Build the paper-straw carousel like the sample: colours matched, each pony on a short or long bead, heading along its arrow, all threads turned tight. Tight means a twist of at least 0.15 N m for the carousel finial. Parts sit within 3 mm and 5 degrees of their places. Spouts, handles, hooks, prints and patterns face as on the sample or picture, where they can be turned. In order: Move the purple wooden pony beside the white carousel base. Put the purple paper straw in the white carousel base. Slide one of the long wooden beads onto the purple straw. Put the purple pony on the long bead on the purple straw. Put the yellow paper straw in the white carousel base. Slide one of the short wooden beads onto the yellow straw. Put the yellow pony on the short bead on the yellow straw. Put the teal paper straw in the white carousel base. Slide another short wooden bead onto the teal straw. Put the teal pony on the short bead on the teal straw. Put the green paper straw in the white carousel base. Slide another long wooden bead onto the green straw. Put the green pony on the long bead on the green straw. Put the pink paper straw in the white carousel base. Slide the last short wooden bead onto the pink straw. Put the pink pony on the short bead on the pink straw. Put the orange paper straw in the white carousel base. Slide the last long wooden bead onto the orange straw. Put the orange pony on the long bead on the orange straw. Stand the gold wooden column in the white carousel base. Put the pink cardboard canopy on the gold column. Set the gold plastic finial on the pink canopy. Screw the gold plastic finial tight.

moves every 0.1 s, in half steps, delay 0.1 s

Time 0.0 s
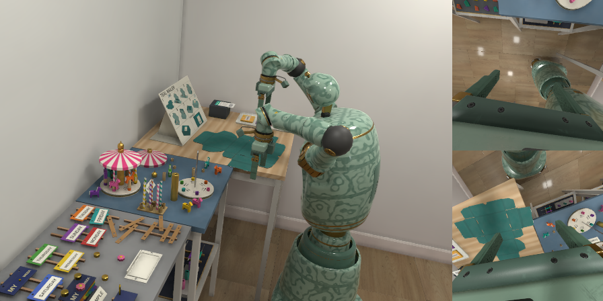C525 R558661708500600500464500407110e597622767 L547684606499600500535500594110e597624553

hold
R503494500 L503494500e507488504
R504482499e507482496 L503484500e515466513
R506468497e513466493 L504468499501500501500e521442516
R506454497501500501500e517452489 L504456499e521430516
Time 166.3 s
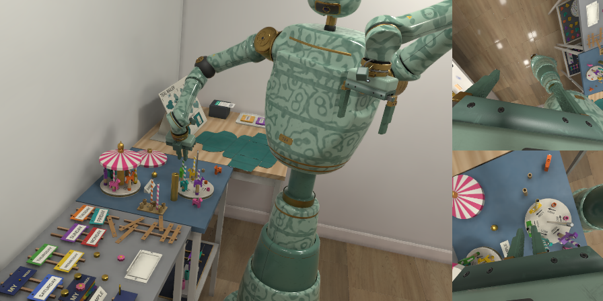C525 R476703657511593535595500468015e490615697 L593592504500600499435500576110e658518530

R479490449489494503500
R472496427487492504500
R470500413483490505500
R466502406480488505500
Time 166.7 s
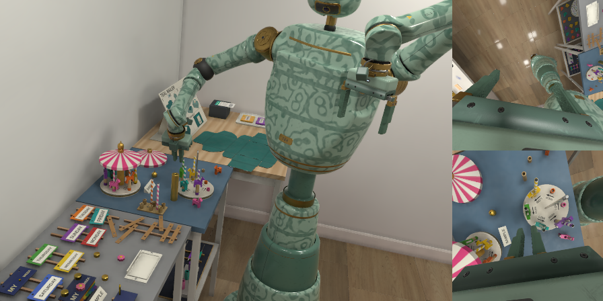C525 R472701645508596528596500473015e489617693 L593592504500600499435501576110e658518530

R464504404480488505500
R464506404480488505500
R464506404480488505500
R467508407479490504500
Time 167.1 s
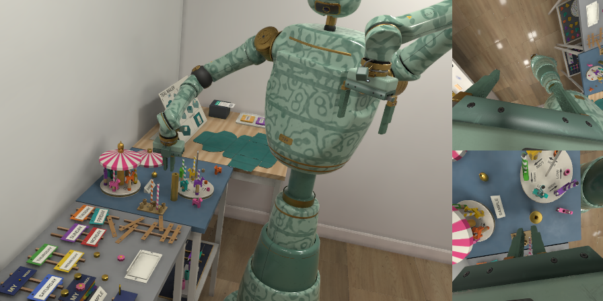C525 R465702625503599514598499482015e488622682 L593592504500600499435501576110e658518530

R468506414480490505500
R475506430484492504500
R483506453489494503500
R489508474
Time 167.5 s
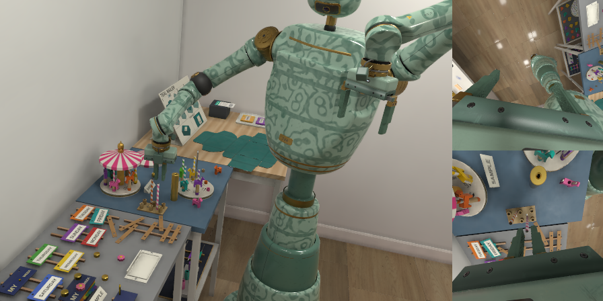C525 R459704608501600502599499488015e488625670 L593592504500600499435501576110e658518530

R496506490
R500502497499500501500
hold
hold
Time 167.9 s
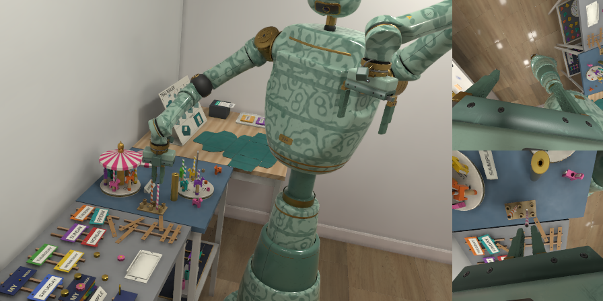C525 R458705606500600500599500489015e488626667 L593592504500600499435500576110e658518530

R501516507
R501530510
R503536509
R501532504
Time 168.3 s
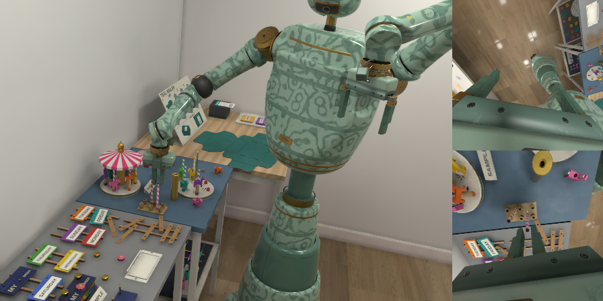C525 R458709607500600500599500489015e489627667 L593592504500600499435500576110e658518530

R501524501
R500514500
hold
hold
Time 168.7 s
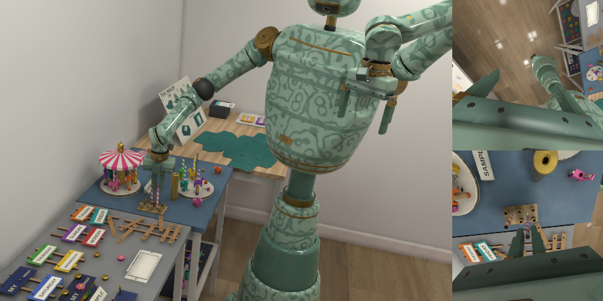C525 R458713608500600500599500489015e490629665 L593592504500600499435500576110e658518530

hold
R500498503500500500493
hold
R500500500
hold
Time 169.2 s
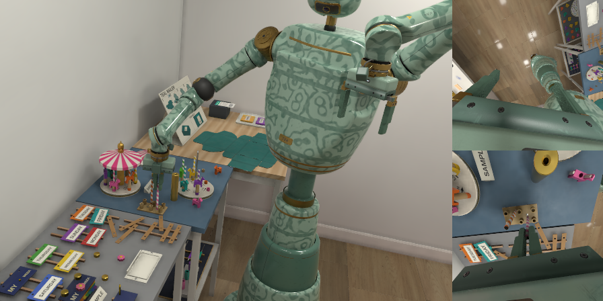C525 R458713608500600500599500489007e490629666 L593592504500600499435500576110e658518530

hold
hold
R500484500
R500468500
R500454500
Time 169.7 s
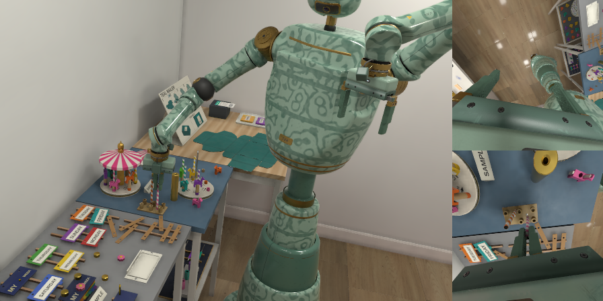C525 R458712608500600500599500489007e490629666 L593592504500600499435500576110e658518530

R501450501e483476519
R506450506500496500500
R511454514500492500500
R523454525500486497500
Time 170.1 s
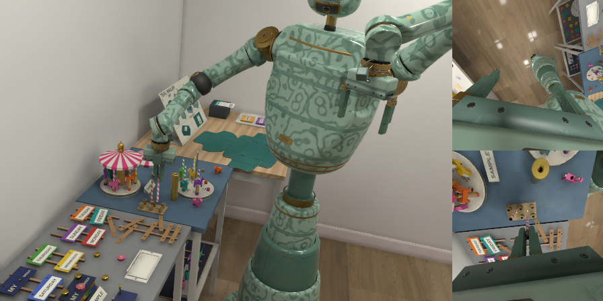C525 R458702608500600500599500490007e487625670 L593592504500600499435500576110e658518530

R536450535500482497500
R547448544500478500500
R558448552500476500500
R568448557501476499500
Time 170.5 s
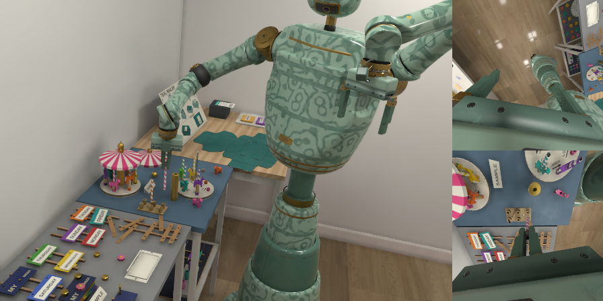C525 R465692615500600500600500502007e486619682 L593592504500600499435500576110e658518530

R575448559501476499500
R579456560501476499500
R583464562501476499500
R589478562500478497500
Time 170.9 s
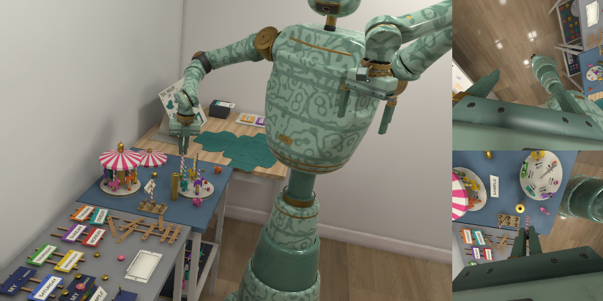C525 R480681627499600500598501519007e487609697 L593592504500600499435500576110e658518530

R590490560500480497500
R589506559501480499500
R582524555501482499500
R560550540500488500500
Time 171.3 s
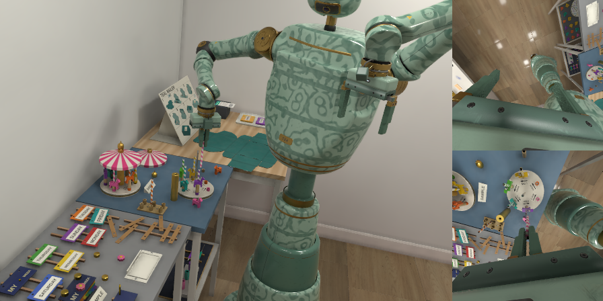C525 R498679640500600500594500534007e491601708 L593592504500600499435500576110e658518530

R536572524499494499500
R517586509500496497500
R506588503
R500570500
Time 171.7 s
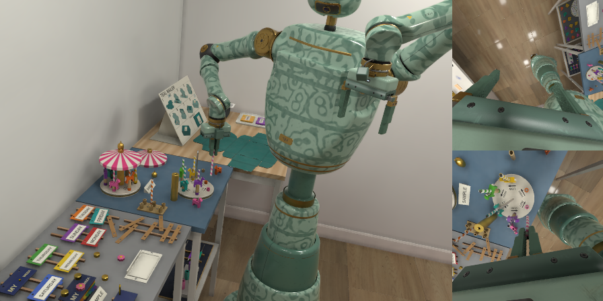C525 R507693646501600500592499540007e494606710 L593592504500600499435500576110e658518530

R500546500
R500524500
hold
hold
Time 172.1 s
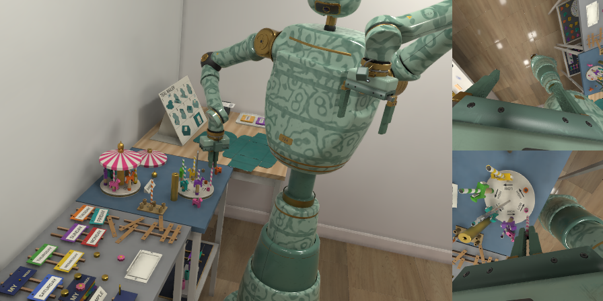C525 R507704646501600500592499540007e496613707 L593592504500600499435500576110e658518530

hold
hold
R495502510
R492506518
R492508518
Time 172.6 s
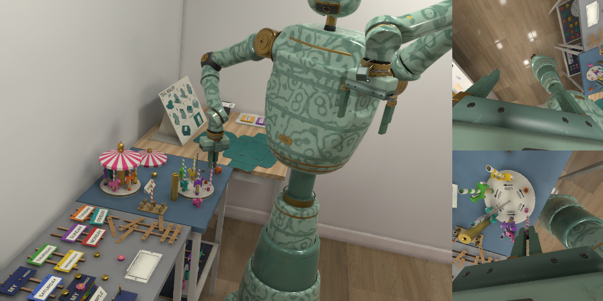C525 R507704646501600500592499540007e496612708 L593592504500600499435500576110e658518530

R497508511
R498510504
R500514500
R500514500
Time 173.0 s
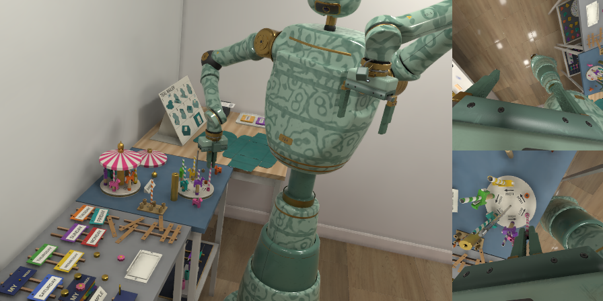C525 R506706649501600500592499540007e496612709 L593592504500600499435500576110e658518530

R500512500
hold
hold
hold
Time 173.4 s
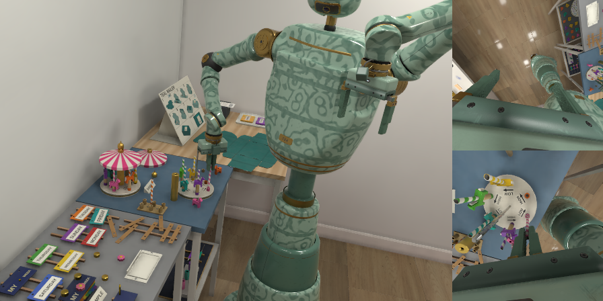C525 R506709649501600500592499540007e497613708 L593592504500600499435500576110e658518530

hold
R501506501
R501512501
R501510501
R500506500500500500507
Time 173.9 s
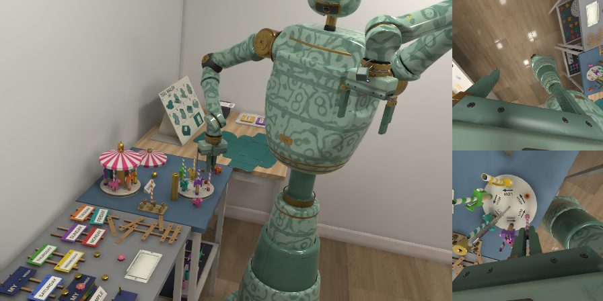C525 R506710649501600500592499540007e497614708 L593592504500600499435500576110e658518530

hold
hold
hold
hold
hold
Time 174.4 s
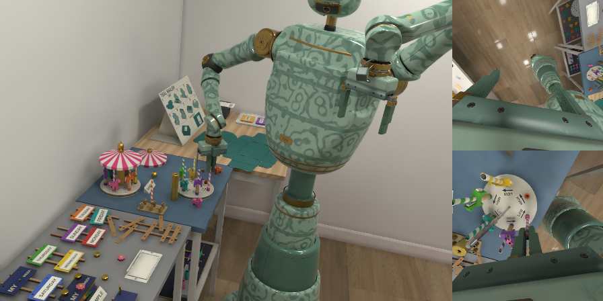C525 R506711649501600500592499540007e497614708 L593592504500600499435500576110e658518530

hold
hold
R500488500
R500476500
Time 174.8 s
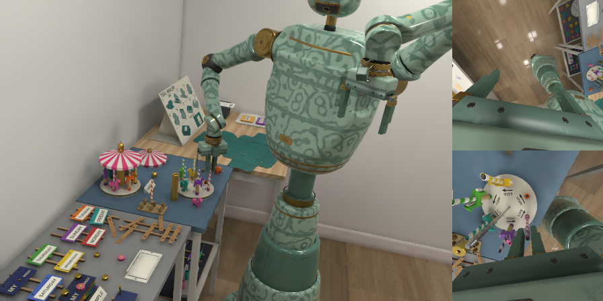C525 R506711649501600500592499540014e497614708 L593592504500600499435500576110e658518530

R500464500
R500460503501500501511
R500468508503498503500
R500480517506494503500
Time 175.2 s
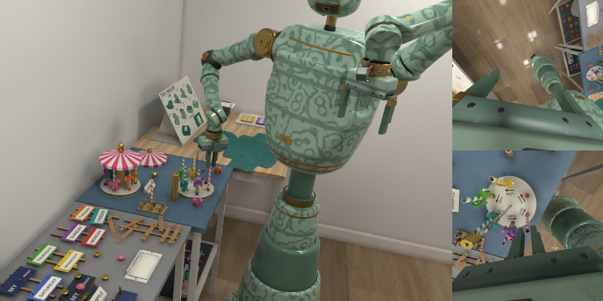C525 R506704649500600500592499540014e496610709 L593592504500600499435500576110e658518530

R499490534510488505500
R497498552515484507500
R498510565520480509500
R498518571522478512500
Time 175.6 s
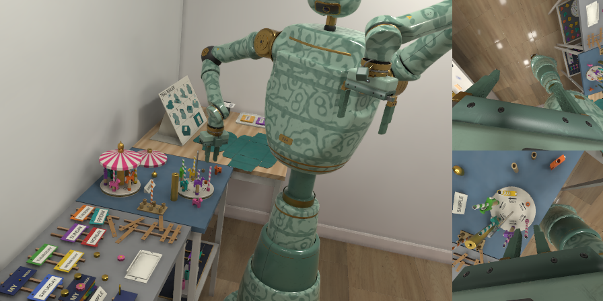C525 R505701656496600507588500547025e496607711 L593592504500600499435500576110e658518530

R498528574521476513500
R495534573519476515500
R497538572519476517500
R497538572519476517500
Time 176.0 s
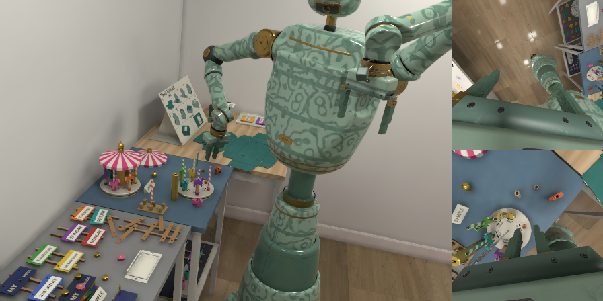C525 R505707671485597520579500561025e498607713 L593592504500600499435500576110e658518530

R495538571519476517500
R495538568517476517500
R496536559515478516500
R497534549511482514500
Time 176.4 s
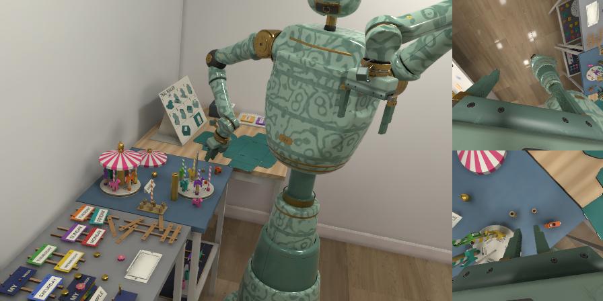C525 R504715686469591528567500574025e502611714 L593592504500600499435500576110e658518530

R499530534507490510500
R498524518506494506500
R498516507
R501508501
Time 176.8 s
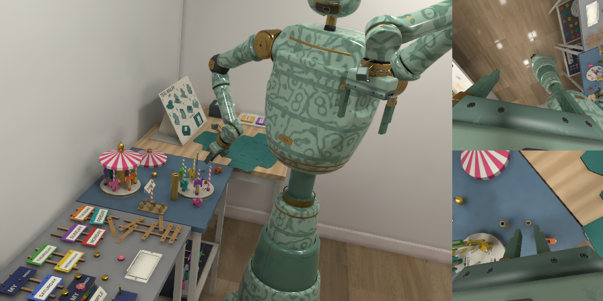C525 R503722693459586530560500580025e505616714 L593592504500600499435500576110e658518530

R500502500
R500500500
hold
R500500500
R499502501
R487514510
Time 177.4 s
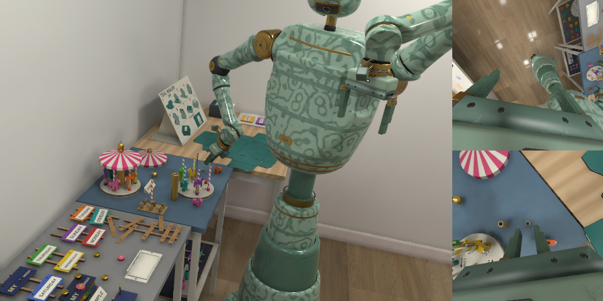C525 R503723693459586531559500580025e505617713 L593592504500600499435500576110e658518530

R477528516
R477538516
R483542511
R491538505
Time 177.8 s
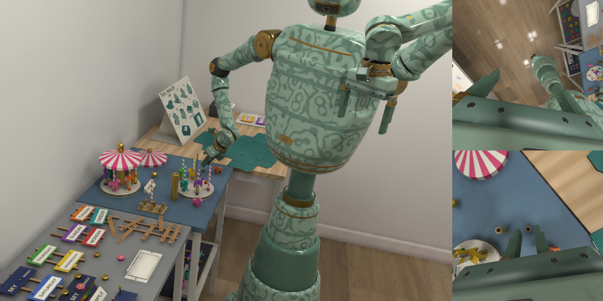C525 R499728696459586531559500580025e506619712 L593592504500600499435500576110e658518530

R499530501
R500518500
R500510500
hold
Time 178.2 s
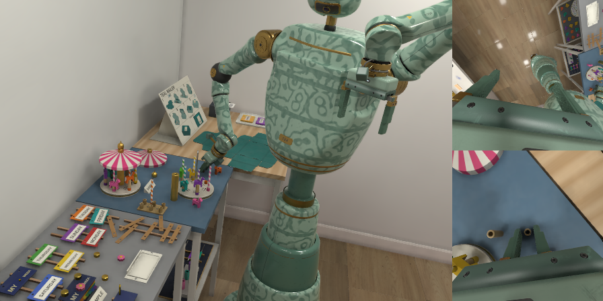C525 R498735697459586531559500580025e507623710 L593592504500600499435500576110e658518530

hold
R500500500500500500496
hold
R500498500500500500496
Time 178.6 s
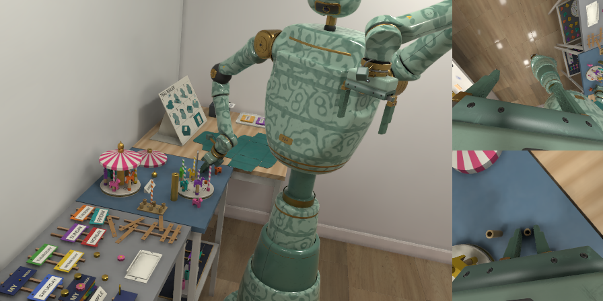C525 R498736697459586531559500580021e508624709 L593592504500600499435500576110e658518530

R500498500
R500500500500500500496
hold
R500500500500500500496
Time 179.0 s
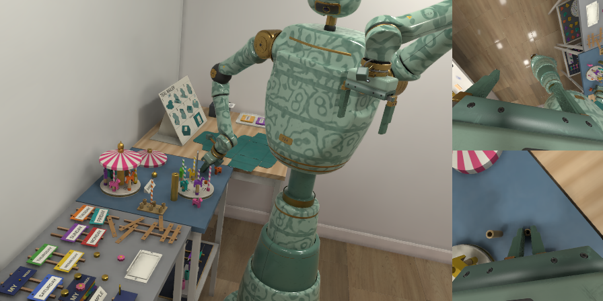C525 R498736697459586531559500580014e507624710 L593592504500600499435500576110e658518530

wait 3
R500494500
R500488500
R499480499
R502470493499496501500
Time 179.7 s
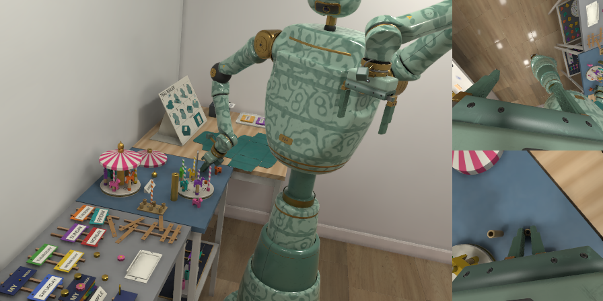C525 R498734697459586531559500580014e507623710 L593592504500600499435500576110e658518530

R505460479499490501500
R509452463500482500500
R514446445500474500500e486480502
R516442433500468500500
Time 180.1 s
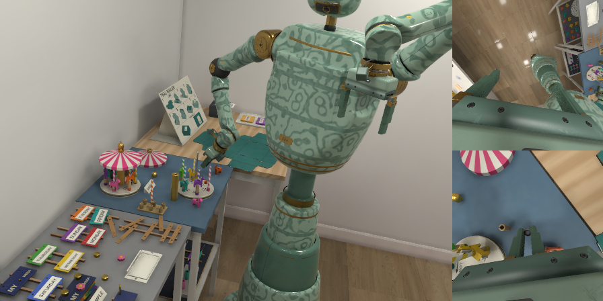C525 R499727692457586527554500584014e505618712 L593592504500600499435500576110e658518530

R516442424500464500500
R518442423500462500500
R519442421500462500500
R519442421500462500500
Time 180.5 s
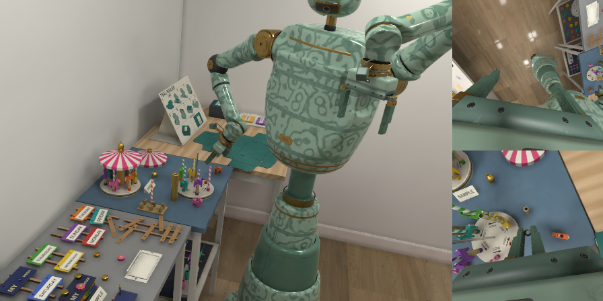C525 R503714678452586516531500595014e503615712 L593592504500600499435501576110e658518530

R521446420500462500500
R520452423499462501500
R520464426499464501500
R519474433500468500500
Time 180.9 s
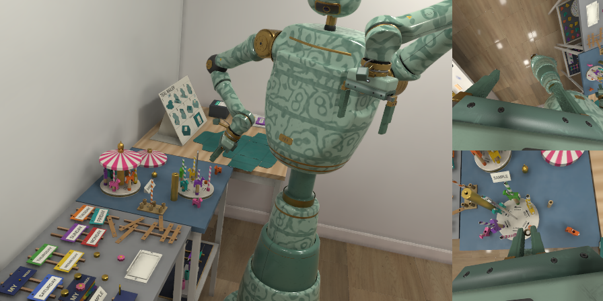C525 R507703661449586502505500600014e502616711 L593592504500600499435500576110e658518530

R513484449500476500500
R509492466500484500500
R503498483499492501500
hold
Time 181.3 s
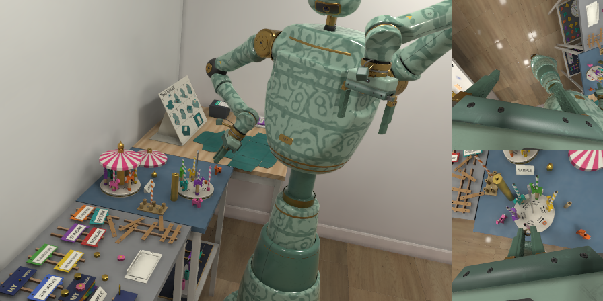C525 R510699650450586493486500599014e502619708 L593592504500600499435500576110e658518530

hold
hold
R484502498
R470506495
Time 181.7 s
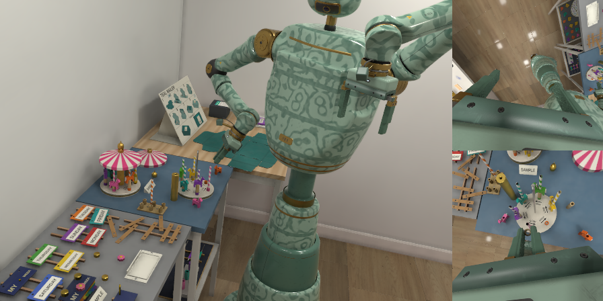C525 R510699649449586492485501599014e502620708 L593592504500600499435500576110e658518530

R472506496
R484506498
R494510500
R499516501
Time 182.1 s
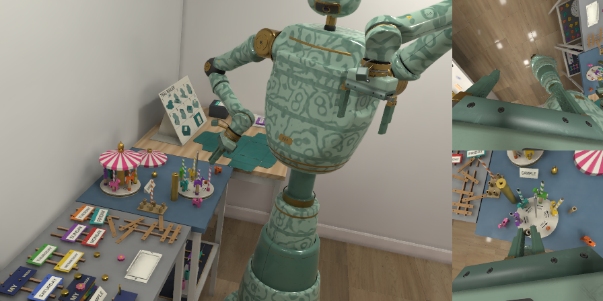C525 R505700649449586492485501599014e500618708 L593592504500600499435500576110e658518530

R500514500
R500512500
hold
hold
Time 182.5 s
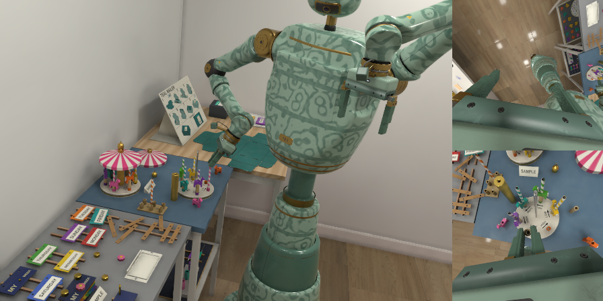C525 R505703649449586492485501599014e501619707 L593592504500600499435500576110e658518530

hold
R503518500
R503540500e500520483
R500560500
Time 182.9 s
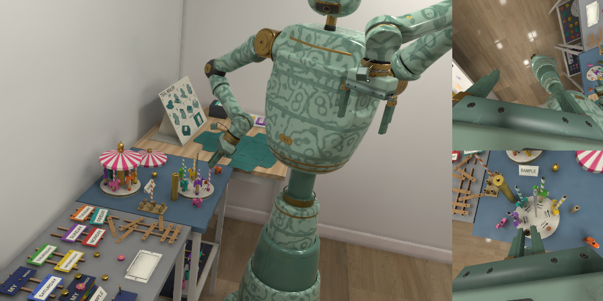C525 R505705649449586492485501599014e501620706 L593592504500600499435500576110e658518530

R499572499
R503576500
R503570500
R501554501
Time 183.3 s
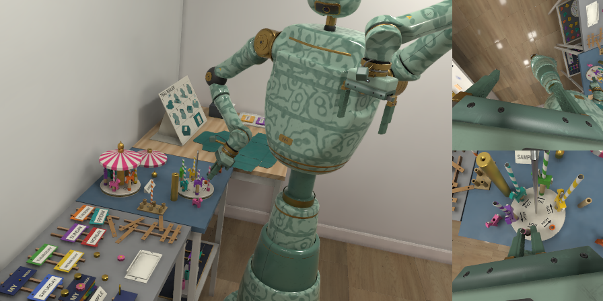C525 R505720649449586492485501599014e503627701 L593592504500600499435500576110e658518530

R500536500
R500522500
R500510500
R501504501
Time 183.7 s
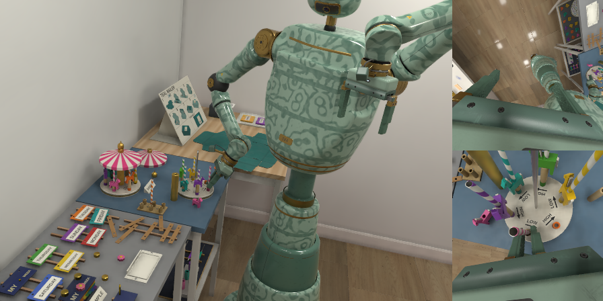C525 R505729649449586492485501599014e505632698 L593592504500600499435500576110e658518530

hold
R501502501501500499500
hold
hold
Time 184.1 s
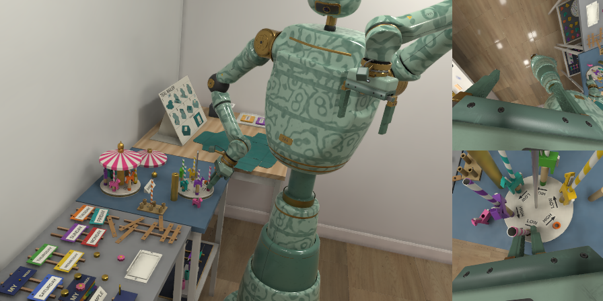C525 R505729649449586492485500599014e505632698 L593592504500600499435500576110e658518530

R501502501500500500510
R501502501500500500508
hold
hold
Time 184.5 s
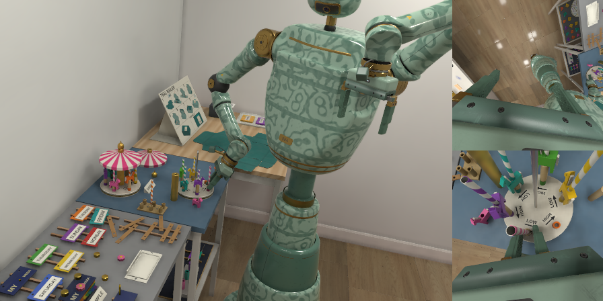C525 R505729649449586492485500599022e506632698 L593592504500600499435500576110e658518530

R500496500
R499486499
R499472499
R500448500
R501428501
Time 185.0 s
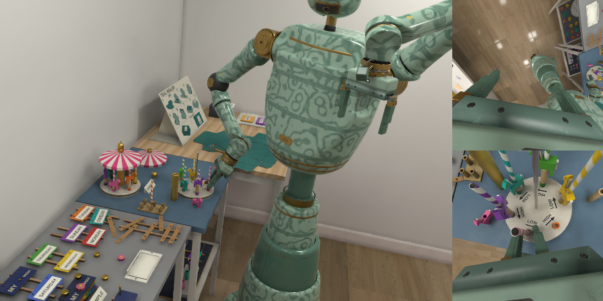C525 R505726648449586492485500599022e505631699 L593592504500600499435500576110e658518530

R500414500
R500412500
R500422500
R499440499500502500504e486470511
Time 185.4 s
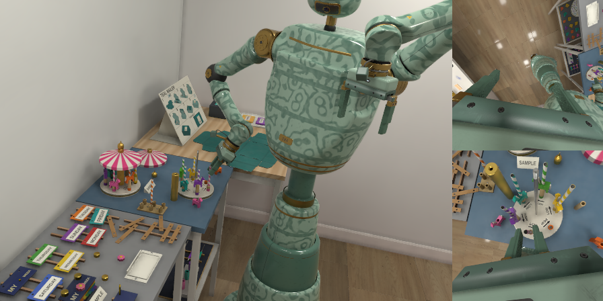C525 R505709649449586492485500599022e502623705 L593592504500600499435500576110e658518530

R499462493500506500500
R498478486501510499500
R496490476500520497500
R492494466500528497500
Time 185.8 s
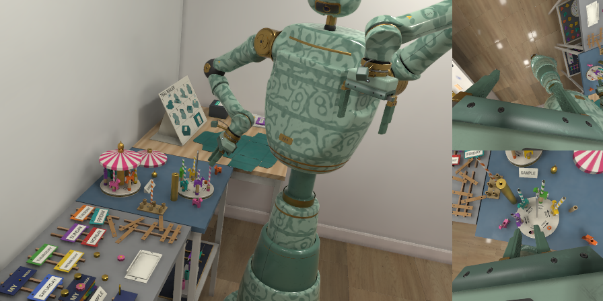C525 R505700647450586494489500599026e500620706 L593592504500600499435501576110e658518530

R491500459500532497500
R493506455500534497500
R494518453500536497500
R494528453499536496500
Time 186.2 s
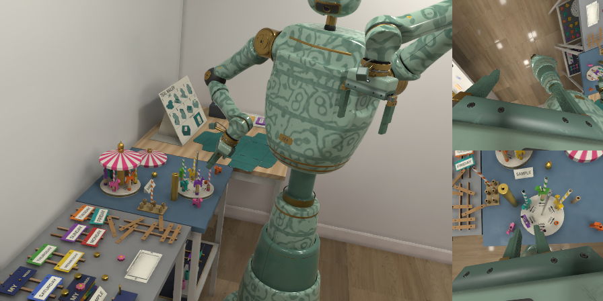C525 R503700639452587505511500599026e502628698 L593592504500600499435500576110e658518530

R493538455499536496500
R493544455499536496500
R494548453497536497500
R494548453497534497500
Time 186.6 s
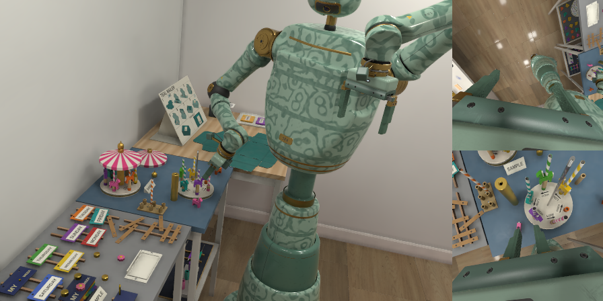C525 R502708629457589517537500593026e507639686 L593592504500600499435501576110e658518530

R495546457497530497500
R497544467497526497500
R498538477499518499500
R499530487500510500500
